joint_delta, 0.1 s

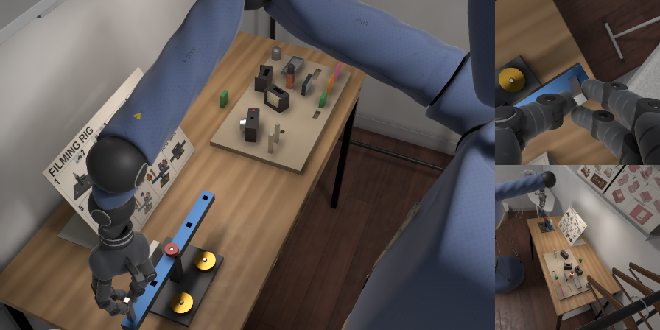R joints 107 -8 -103 102 -65 12 129, 543 331 196, -2 12 -99, 31 95 10, 0, tips 0 -12 177, 15 13 179, -15 4 175. Torso joints 714. Base. Camera 21 590 1156, 43 -52 -73, -77 -64 0

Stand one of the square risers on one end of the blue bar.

R499498492498508498494500t500507498i500486494m500500500 T501 B500500500
